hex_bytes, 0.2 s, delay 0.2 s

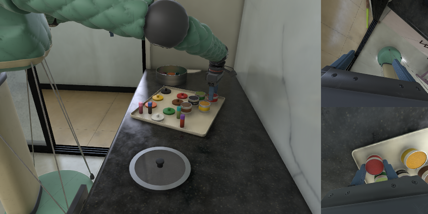R 256 477 1003, 0 100 0, -49 0 -87, 49. L -308 273 1487, 0 100 0, 24 0 -97, 110. Base. Camera 515, 0 47 88, 100 0 0

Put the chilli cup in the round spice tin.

7FE7FE7397F77FE801A65800800800800800800000800800800
